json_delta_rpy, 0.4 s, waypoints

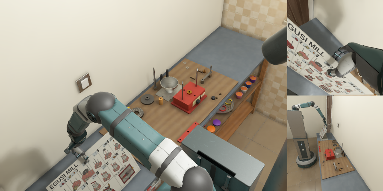R 96 -573 249, -1 41 -91, 3 -91 -41, 43, tips 15 18 125, 23 76 126, 6 76 126. Base. Camera 377 192 1378, -48 -52 -71, -67 74 -8

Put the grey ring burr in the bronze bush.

{"arm": {"position": {"x": 1.9, "y": -20.0, "z": 52.0}, "rotation": {"roll": -0.3, "pitch": 0.1, "yaw": 0.5}, "grip": 1.00, "thumb": {"thumb_x": -0.1, "thumb_y": -29.8, "thumb_z": -1.5}, "index": {"index_x": 0.1, "index_y": 28.3, "index_z": -1.2}, "middle": {"middle_x": 0.0, "middle_y": 30.2, "middle_z": -0.3}}, "base": {"forward": -0.1, "left": 0.0, "turn_left": 0.0}}
